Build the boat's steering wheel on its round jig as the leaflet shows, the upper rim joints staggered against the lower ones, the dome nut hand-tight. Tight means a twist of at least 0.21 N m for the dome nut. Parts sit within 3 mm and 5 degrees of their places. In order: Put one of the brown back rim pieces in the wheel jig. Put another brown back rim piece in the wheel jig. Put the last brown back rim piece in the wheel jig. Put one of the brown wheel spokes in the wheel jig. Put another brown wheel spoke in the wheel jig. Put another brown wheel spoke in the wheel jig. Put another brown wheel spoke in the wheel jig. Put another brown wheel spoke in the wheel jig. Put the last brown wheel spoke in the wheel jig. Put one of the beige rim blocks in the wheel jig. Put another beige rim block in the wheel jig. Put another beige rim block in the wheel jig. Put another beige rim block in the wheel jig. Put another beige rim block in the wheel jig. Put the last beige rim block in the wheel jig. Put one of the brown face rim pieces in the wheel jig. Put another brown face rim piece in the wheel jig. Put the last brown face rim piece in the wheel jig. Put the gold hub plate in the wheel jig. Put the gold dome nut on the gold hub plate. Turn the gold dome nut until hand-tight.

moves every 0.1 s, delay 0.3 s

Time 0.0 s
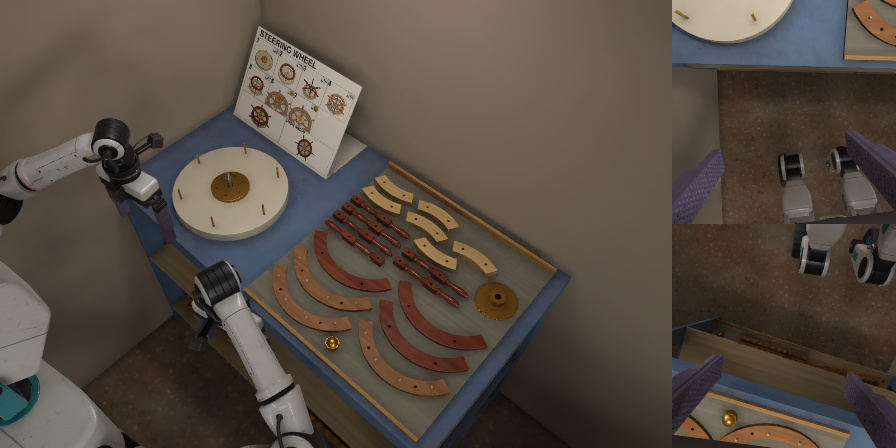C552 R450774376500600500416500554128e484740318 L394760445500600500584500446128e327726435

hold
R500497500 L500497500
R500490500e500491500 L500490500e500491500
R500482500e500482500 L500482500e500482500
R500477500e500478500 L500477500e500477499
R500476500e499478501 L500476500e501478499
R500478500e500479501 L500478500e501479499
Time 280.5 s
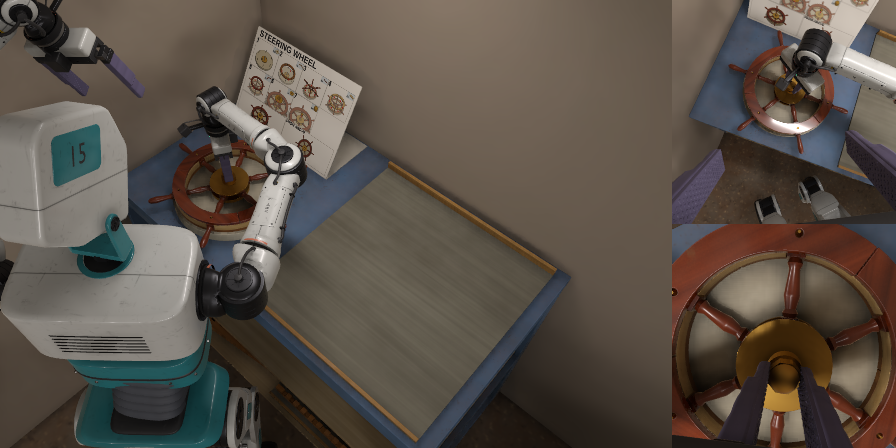C552 R422808526500600500492500600030e471737469 L383700487525593527595481475128e313684441

R500500501500548500500
R500500501500549500500
R500500501500549500500e498493500
R500500501500549500500
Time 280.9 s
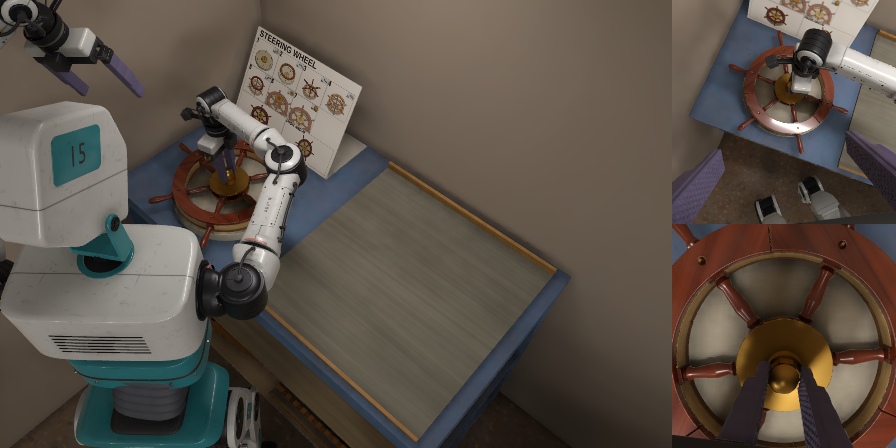C552 R422808526500600500561500579030e471737469 L383700487525593527595481475128e313684441

R501500501500549500500
R501500501500545500500
R501500501500537499500
R501500501500530499500
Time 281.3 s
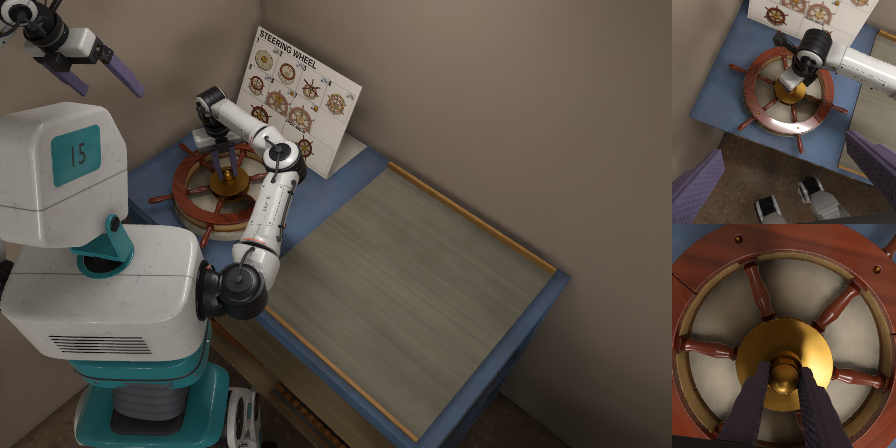C552 R422808526500600500598500517030e471735469 L383700487525593527595481475128e313684441

R501500501500525500500
R501500501500521500500
R501500501500518499500
R501500501500517499500
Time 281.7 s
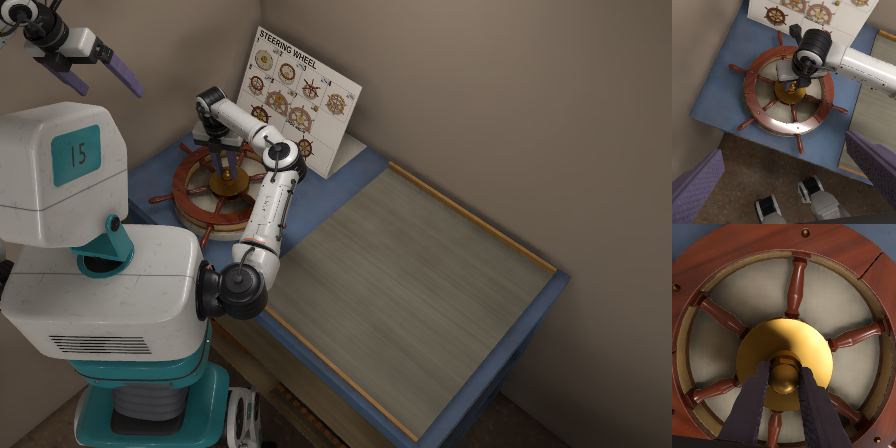C552 R422808526500600500595500470030e470734469 L383700487525593527595481475128e313684441

R501500501500515499500
R501500501500514500500
R501500501500513500500
R501500501500513499500
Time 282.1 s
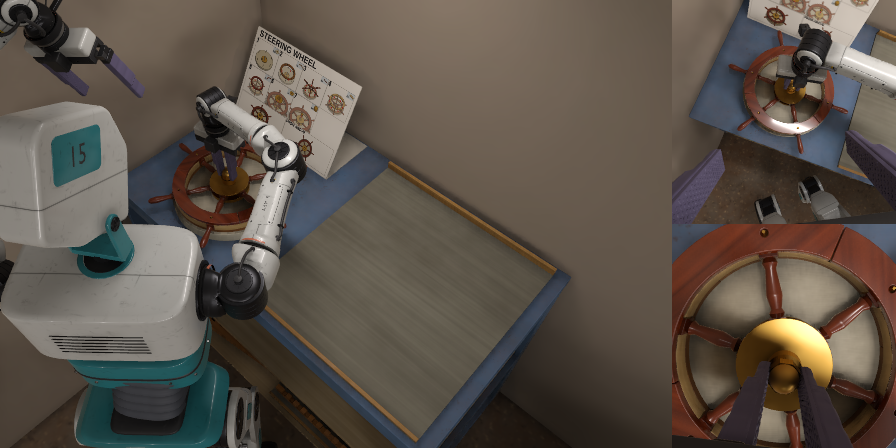C552 R422808526500600500585500447030e470734469 L383700487525593527595481475128e313684441

R501500501501512499500
R501500501501509500500
R501500501500505500500
hold
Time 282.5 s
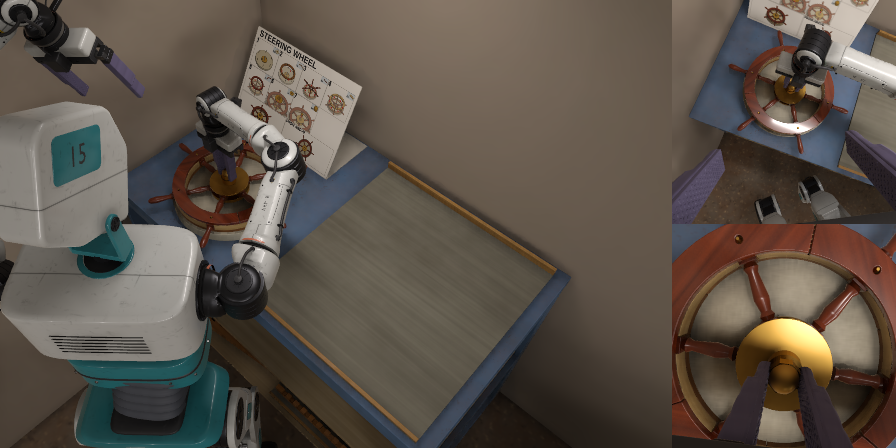C552 R422808526500600500575500434030e470734469 L383700487525593527595481475128e313684441

hold
R501500501500503500500
R501500501500505500500
R501500501500508500500
R501500501500511500500
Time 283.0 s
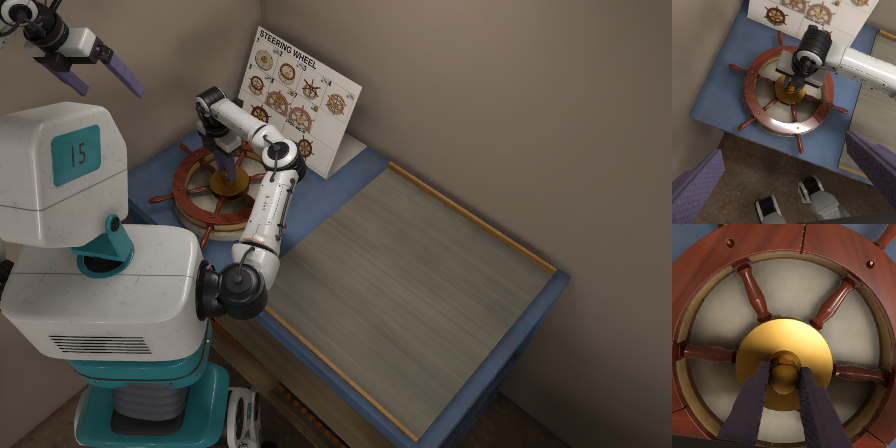C552 R422808526500600500573500431030e470734469 L383700487525593527595481475128e313684441

R501500501500512499500
R501500501500512499500
hold
hold
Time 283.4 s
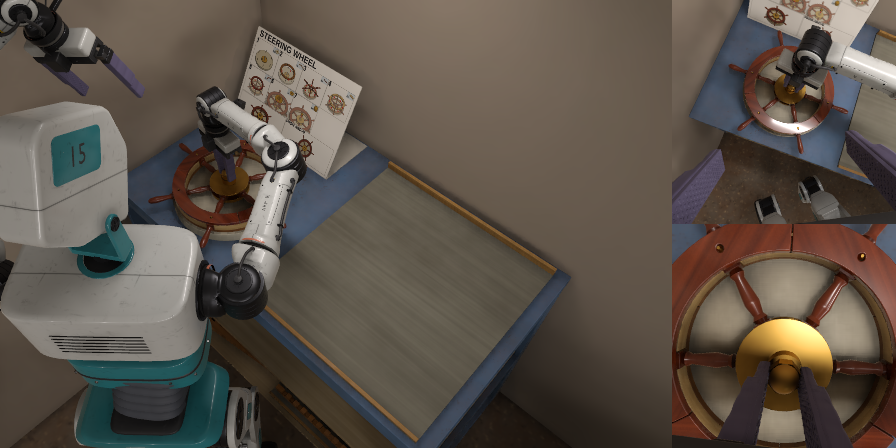C552 R422808526500600500564500423031e470734469 L383700487525593527595481475128e313684441

R500500500500502500500
hold
R500500500500502500514
hold
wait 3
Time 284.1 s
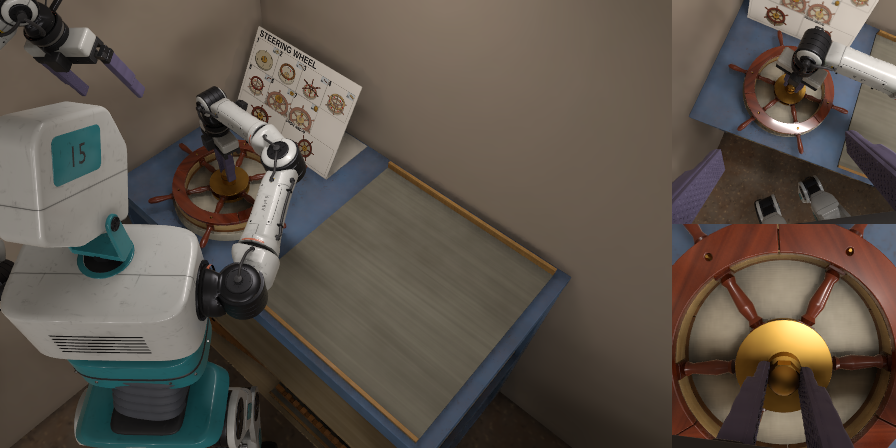C552 R422808527500600500560500420031e470733469 L383700487525593527595481475128e313684441

hold
R500499500
R500494500
R500487499
R504476497
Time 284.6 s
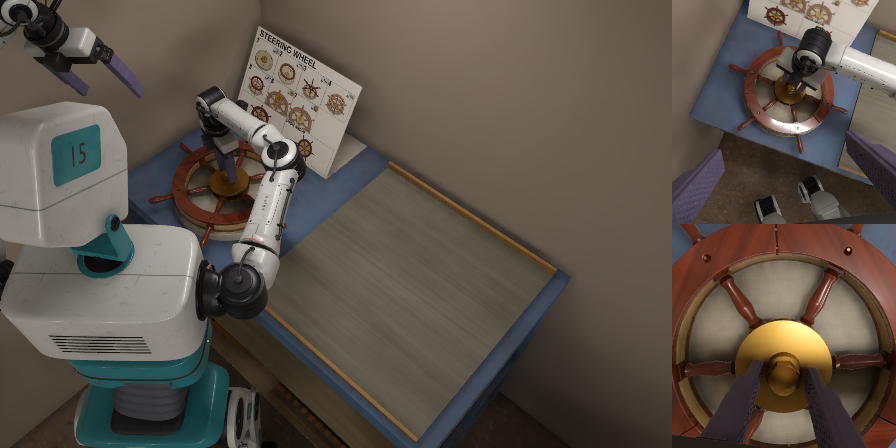C552 R422808527500600500559500419045e470733469 L383700487525593527595481475128e313684441

R509467494500500500535
R519461489
R528460484
R536467478
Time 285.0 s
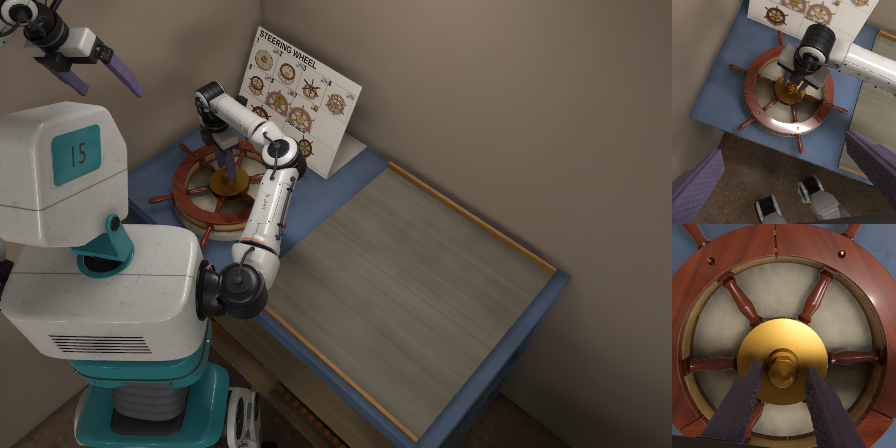C552 R423800526500600500559500419045e472728468 L383700487525593527595481475128e313684441

R542478474
R539489476
R532496480
R522499486
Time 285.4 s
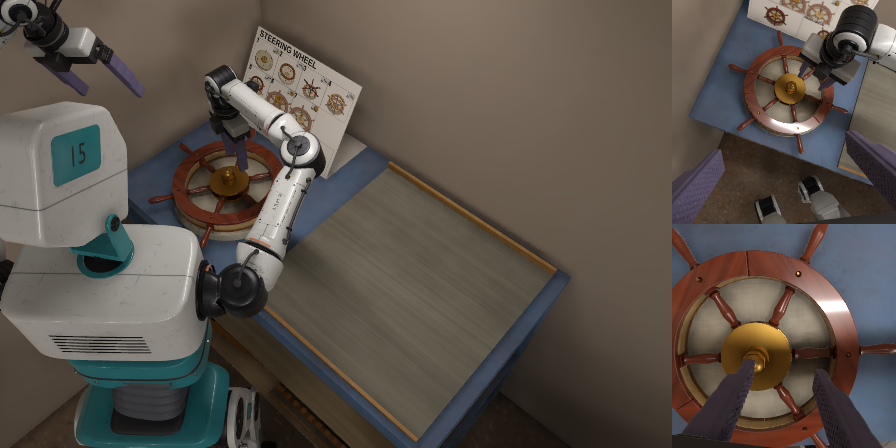C552 R436785518500600501558500419080e489721460 L383700487525593527595481475128e313684441

R513500491
R506501496
hold
hold
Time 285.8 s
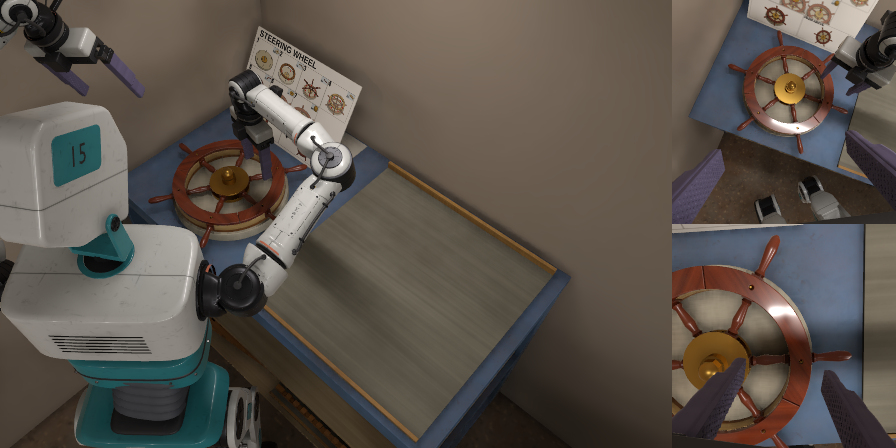C552 R449783510500600501558500419080e499722454 L383700487525593527595481475128e313684441

hold
R500500500
hold
hold
